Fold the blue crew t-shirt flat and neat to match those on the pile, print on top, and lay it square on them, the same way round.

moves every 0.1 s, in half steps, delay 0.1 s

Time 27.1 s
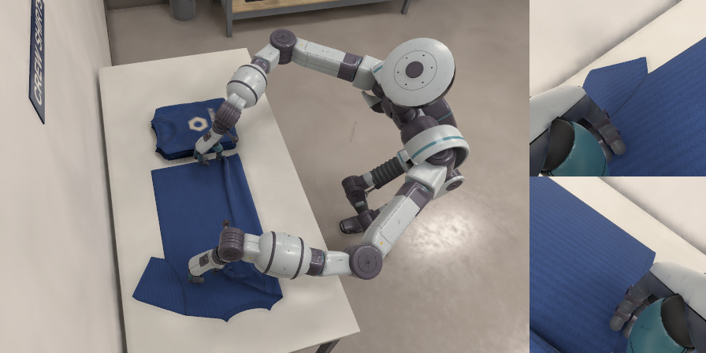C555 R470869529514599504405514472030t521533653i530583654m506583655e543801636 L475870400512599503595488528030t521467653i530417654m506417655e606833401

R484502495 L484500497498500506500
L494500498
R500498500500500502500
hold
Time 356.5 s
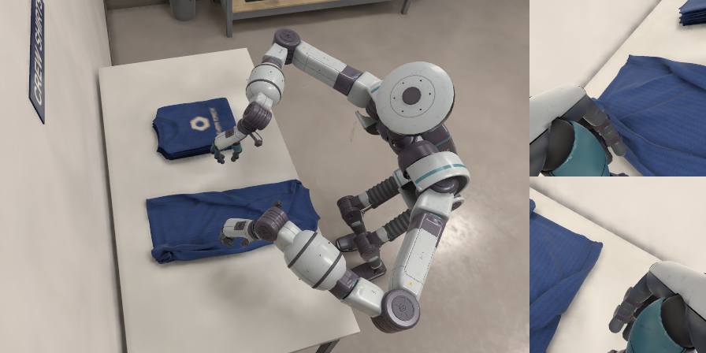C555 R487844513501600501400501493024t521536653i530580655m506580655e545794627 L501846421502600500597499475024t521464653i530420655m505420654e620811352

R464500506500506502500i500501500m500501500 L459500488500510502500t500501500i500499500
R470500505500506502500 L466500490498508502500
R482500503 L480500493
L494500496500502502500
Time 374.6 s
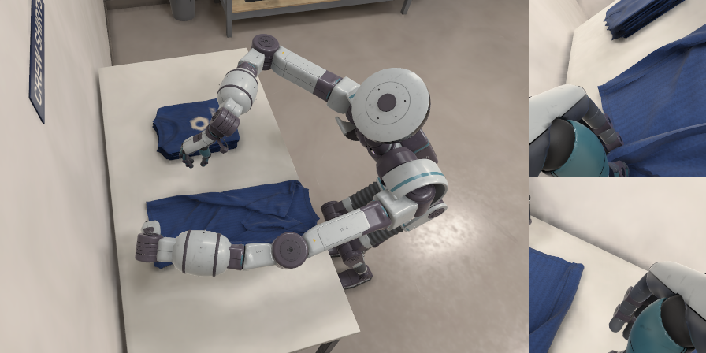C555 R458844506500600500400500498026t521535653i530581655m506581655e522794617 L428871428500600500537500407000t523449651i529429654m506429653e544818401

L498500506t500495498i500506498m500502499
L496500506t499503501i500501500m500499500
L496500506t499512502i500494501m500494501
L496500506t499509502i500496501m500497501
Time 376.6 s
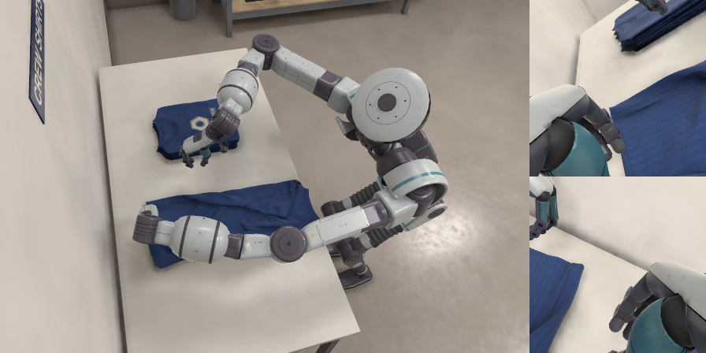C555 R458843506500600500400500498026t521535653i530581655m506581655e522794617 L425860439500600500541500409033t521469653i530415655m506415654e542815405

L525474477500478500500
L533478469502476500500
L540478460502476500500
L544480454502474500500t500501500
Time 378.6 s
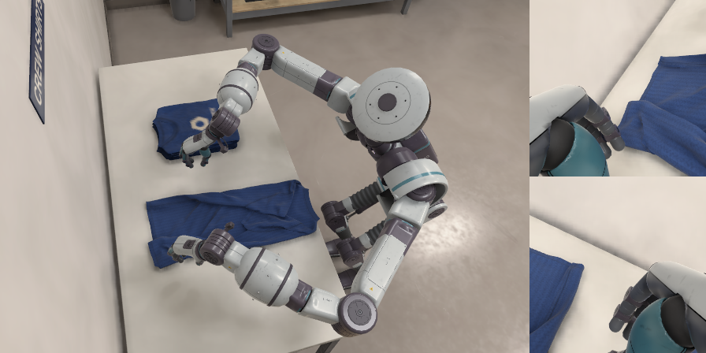C555 R458843506500600500400500498026t521535653i530581655m506581655e522794617 L463849404499600500595501468040t521472653i530412655m506412655e589812349

hold
hold
R494500494500506500500
R485500487502512502500
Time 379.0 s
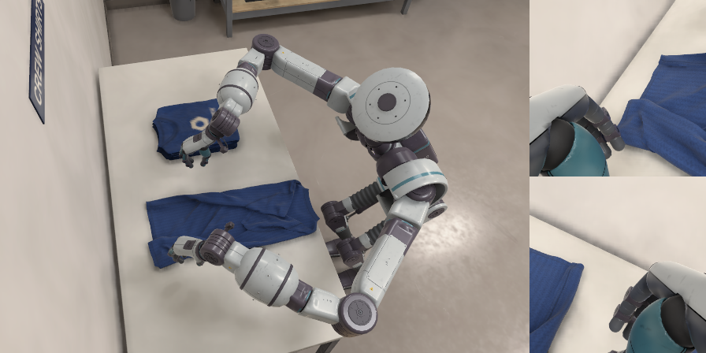C555 R458844506500600500400500498026t521535653i530581655m506581655e522794617 L463849404500600500595500468040t521472653i530412655m506412655e589811348

R477500481502516502500
R475502481502518500500
R475504479502520500500
R473504477502522502500i500499500m500499500
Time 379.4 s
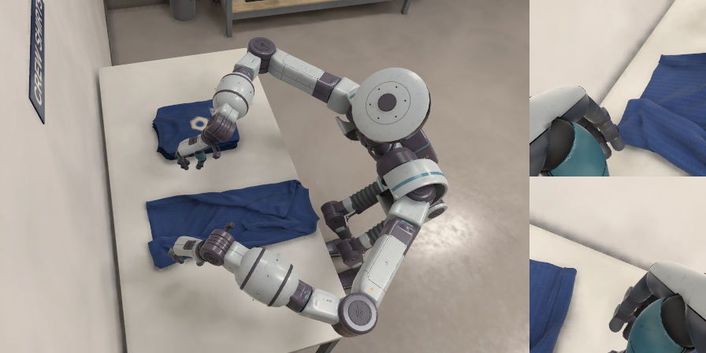C555 R454844502500600501401500510026t521535653i530581655m506581655e519793610 L463849404500600500595500468040t521472653i530412655m506412655e589811348

R469504477502524504500
R469504475502524504500
R469506473504526502500
R467508471504526502500t500501500
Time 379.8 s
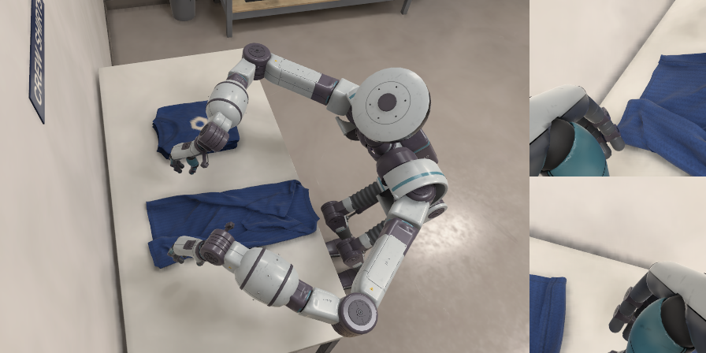C555 R447845497499600502404498527025t521535653i530580655m506580655e513793600 L463848404500600500595500468040t521472653i530412655m506412655e589811348

R465508472504528504500
R465508474502528504500
R465510474502530504500
R465512474504530502500i500499500m500499500
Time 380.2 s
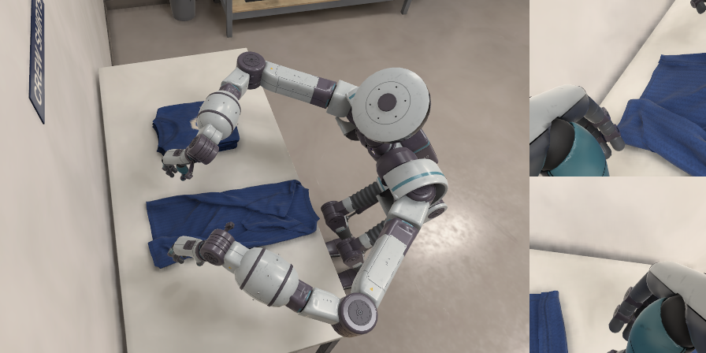C555 R440846492498600504411497546024t521536653i530580655m506580655e508793586 L463849404500600500595500468040t521472653i530412655m506412655e589811348

R465512472504528502500
R465512472504528504500
R467514473504530506500e489500424
R467516475504528506500e493488426
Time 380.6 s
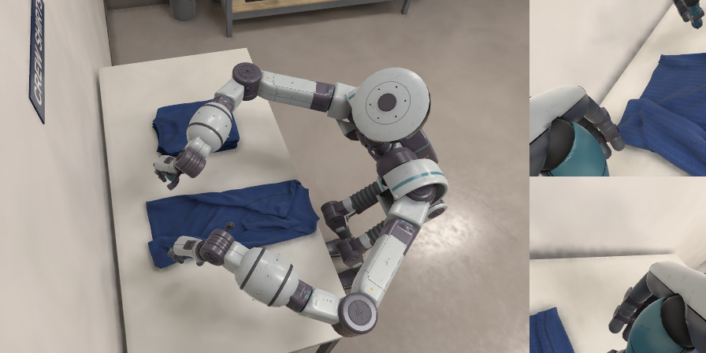C555 R432849486499600507423494564023t521536653i530579655m506579655e505794571 L463849404500600500595500468040t521472653i530412655m506412655e589811348

R469516475504528506500e497480426
R469516477506528508500e499484422
R471520477506526508500e498496420
R471520479504524506500t500501500i500499500m500499500e501498424
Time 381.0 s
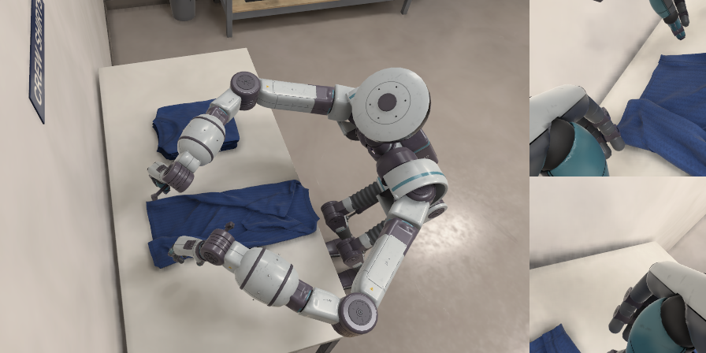C555 R426853482497599511438489578023t521536653i530579655m506579655e503792555 L463849404500600500595500468040t521472653i530412655m506412655e589811348

R473520481504524506500e505504430
R475518483504522506500
R479520483504520504500
R479518485502518504500
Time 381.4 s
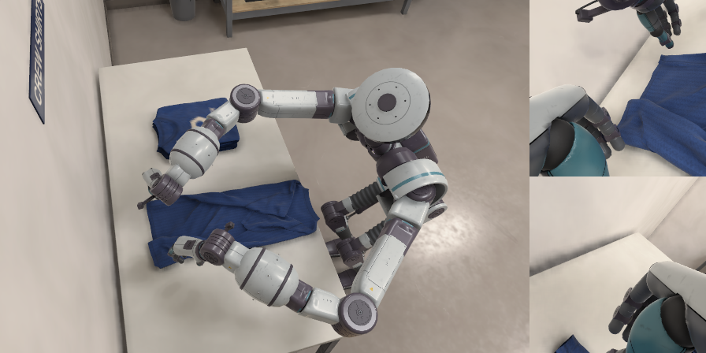C555 R420857478496599514453485587021t521537653i530578655m506578655e503793540 L463848404500600500595500468040t521472653i530412655m506412655e589812348

R481518487502516504500
R483514489502514504500
R492508492502508504500
hold
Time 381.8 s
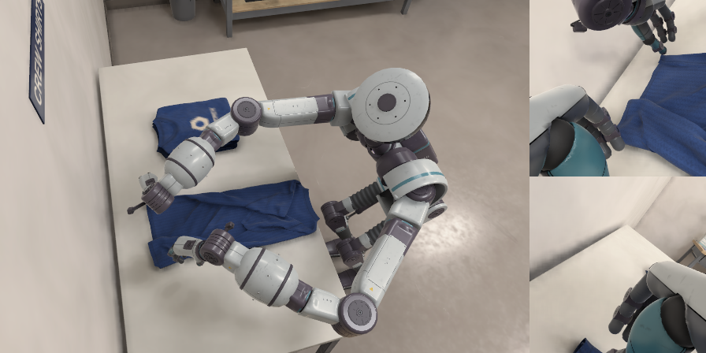C555 R416860476496599516464484592021t521537653i530578655m506578655e505798527 L463849404500600500595500468040t521472653i530412655m506412655e589812348

hold
L500500502
R500502500
R500508500498500500500
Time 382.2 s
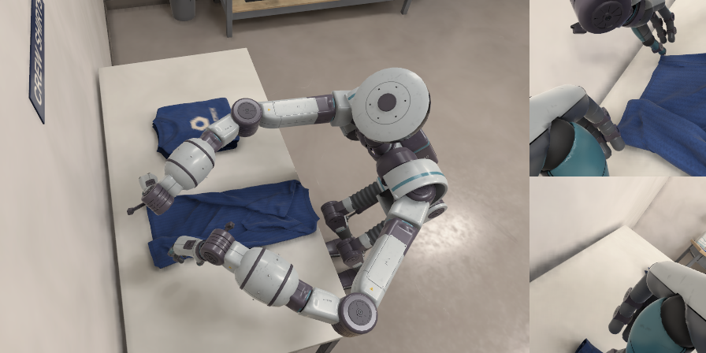C555 R416860476495599516464483592021t521537653i530578655m506578655e505798526 L463848405500600500595500468040t521472653i530412655m506412655e589812348

R500514500496500498500
R500520500494500498500
R500522500494502498500
R502524500494502498500
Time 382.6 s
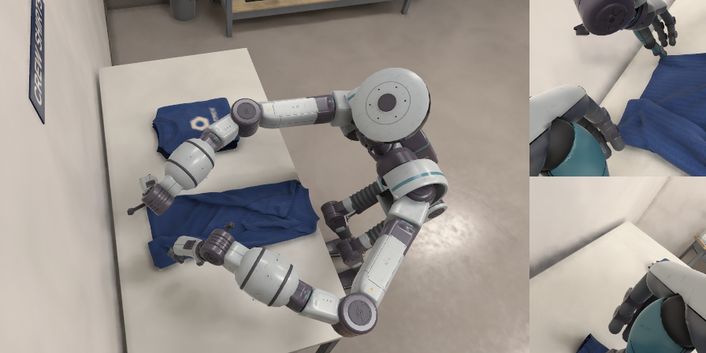C555 R416864475496599513464486592021t521537653i530578655m506578655e505799527 L463849404500600500595500468040t521472653i530412655m506412655e589812348

R502524498492502498500
R502526500492500498500
R500526502492500496500
R500522500494500496500 L500500500
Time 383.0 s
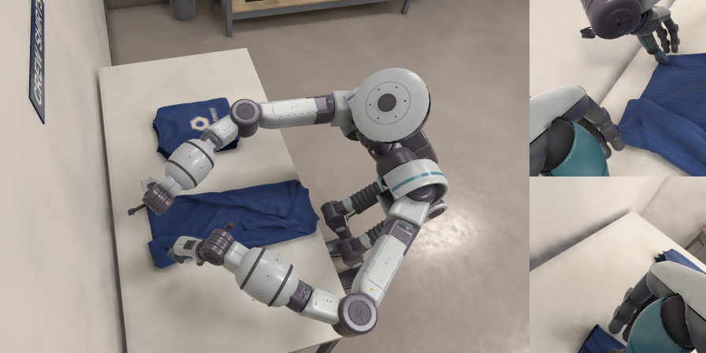C555 R417869475497600508464491593021t521537653i530578655m506578655e505802529 L463849404500600500595500468040t521472653i530412655m506412655e589812348

R500516498494502498500
R502508498
hold
R500500500
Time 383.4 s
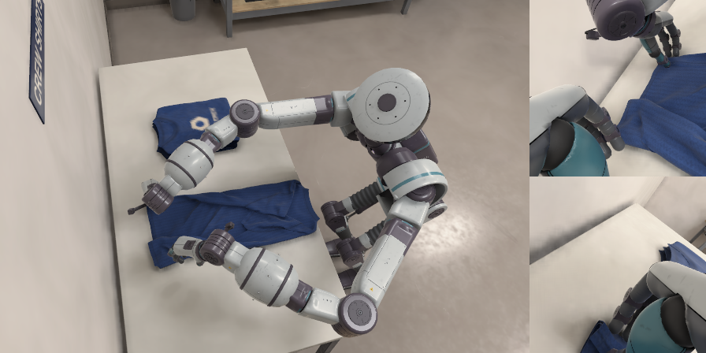C555 R417872475499600505465495594021t521537653i530578655m506578655e504804530 L463849404500600500595500468040t521472653i530412655m506412655e589812348

hold
hold
R500502500
R500504500
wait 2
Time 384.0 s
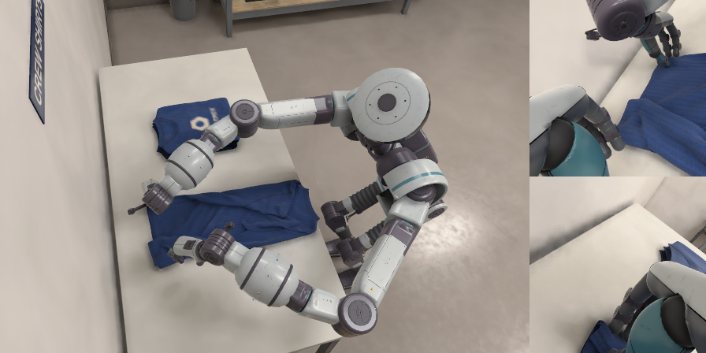C555 R417872475499600505465495594021t521537653i530578655m506578655e504804530 L463849404500600500595500468040t521472653i530412655m506412655e589812348

hold
R500502500
R500504500t500501500
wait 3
R500504500t501500500
R500506500
hold
hold
R500504500508500502500
R500502498514500503500
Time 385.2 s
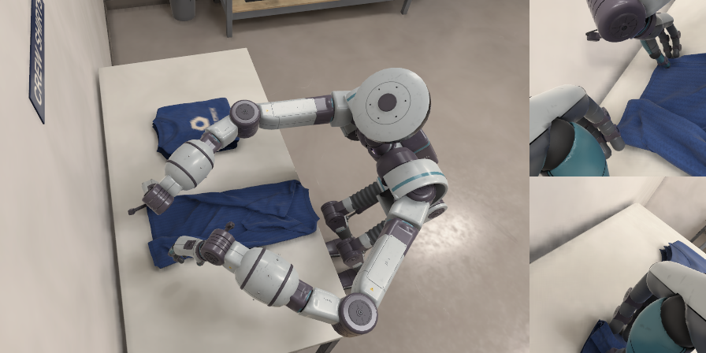C555 R417873475499600505465495594020t521538653i530578655m506578655e504804530 L463848404500600500595500468040t521472653i530412655m506412655e589812348

R502502494516500505500
R500502496516500505500t500501500i500498500m500498500
R502504496t500505499i500496499m500498499
Rt501510497i500492497m500496498
